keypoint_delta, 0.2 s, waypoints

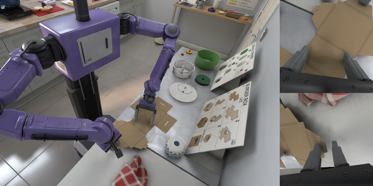R -67 701 335, 17 97 20, -63 26 -73, 29. L 75 727 493, -19 74 -65, -96 0 28, 85. Base. Camera 747, 6 71 70, 100 -8 0

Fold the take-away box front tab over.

R501501500499499499499499499 L499504500497500500507500500
